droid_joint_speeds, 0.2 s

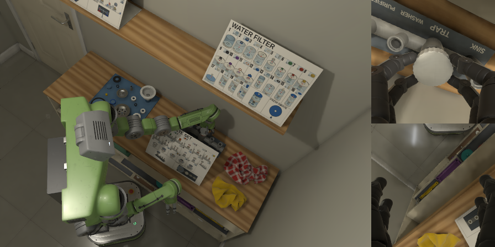R joints -12 -51 87 82 105 165 26, 362 -141 160, 0 0 -100, 0 100 0, 126, tips 18 -74 147, 18 74 147, -18 74 147, -18 -74 147. L joints 7 52 4 45 134 127 106, 677 269 127, -1 1 -100, -93 38 1, 43, tips 19 29 146, 18 -30 146, -18 -29 146, -18 29 146. Torso joints 753. Base. Camera 199 -472 1775, 19 43 -88, 97 -20 12

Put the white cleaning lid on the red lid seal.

[0.00, 0.00, 0.00, 0.00, 0.00, 0.00, 0.00, 0.00, 0.000, 0.000, 0.000, 0.000, 0.000, 0.000, 0.000, 0.000, 0.000, 0.000, 0.000, 0.000, -0.01, 0.06, -0.06, -0.06, 0.06, -0.10, 0.07, 0.77, 0.000, 0.000, 0.000, 0.000, 0.000, 0.000, 0.000, 0.000, 0.000, 0.000, 0.000, 0.000, 0.000, 0.000, 0.000, 0.00]
